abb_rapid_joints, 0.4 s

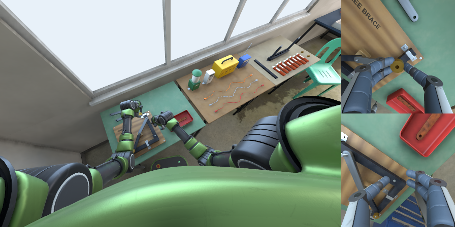R joints -32 -4 96 21 -57 146, 416 26 955, 0 0 -100, -50 -86 0, 35, tips 0 -27 145, 12 25 146, -12 25 146. L joints -3 7 84 17 -57 151, 560 169 955, -4 2 -100, 89 -46 -5, 18, tips 0 18 144, 12 -16 145, -12 -18 145. Torso joints 843. Base. Camera 94 -11 1827, 43 -8 -90, -18 -98 0
T_ROB_R: MoveAbsJ [-31.8,-4.4,95.9,21.2,-56.8,145.8], vmax, fine, tool0;
T_ROB_R: g_MoveTo 35.0;
T_ROB_R: Set_thumb [0.0,-26.8,145.1];
T_ROB_R: Set_index [11.5,25.4,146.4];
T_ROB_R: Set_middle [-11.5,25.3,146.4];
T_ROB_L: MoveAbsJ [-3.4,6.8,83.6,17.0,-56.6,151.1], vmax, fine, tool0;
T_ROB_L: g_MoveTo 18.2;
T_ROB_L: Set_thumb [0.0,18.0,144.4];
T_ROB_L: Set_index [11.5,-16.3,145.2];
T_ROB_L: Set_middle [-11.5,-18.2,145.2];
Set_torso [842.5];
Set_base [0.0,0.0,0.0];

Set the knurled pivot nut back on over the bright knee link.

T_ROB_R: MoveAbsJ [-21.7,-15.3,106.3,26.9,-60.9,134.9], vmax, fine, tool0;
T_ROB_R: g_MoveTo 34.7;
T_ROB_R: Set_thumb [0.0,-26.9,145.0];
T_ROB_R: Set_index [11.5,24.8,146.2];
T_ROB_R: Set_middle [-11.5,24.6,146.3];
T_ROB_L: MoveAbsJ [-9.1,4.7,86.1,12.8,-55.5,158.5], vmax, fine, tool0;
T_ROB_L: g_MoveTo 3.7;
T_ROB_L: Set_thumb [0.0,-4.8,134.4];
T_ROB_L: Set_index [11.5,0.8,138.2];
T_ROB_L: Set_middle [-11.5,0.0,138.0];
Set_base [0.2,-0.1,0.0];
